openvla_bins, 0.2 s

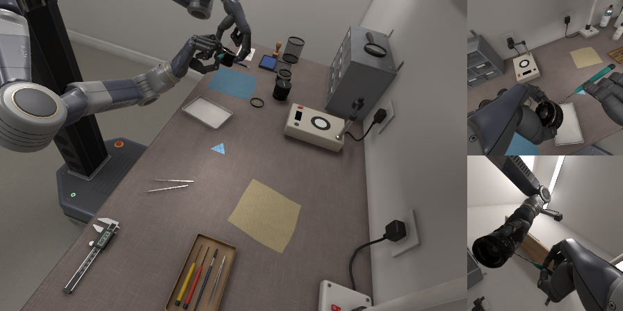R -26 -268 670, 99 7 14, 13 -88 -46, 0, tips 18 35 107, 19 54 109, 7 45 64, -10 43 57, -22 42 52. L -22 -315 764, -47 75 47, -87 -48 -10, 55, tips 15 -13 124, 24 -83 125, 6 -84 125, -10 -43 55, -22 -42 51. Camera 596, 16 -64 -75

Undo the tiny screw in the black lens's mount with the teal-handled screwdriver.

128 127 128 124 142 102 0 128 128 128 128 128 128 128 128 128 128 128 128 128 128 128 128 128 128 128 128 128 105 128 128 128 128 128 128 128 128 128 128 128 128 128 128 128
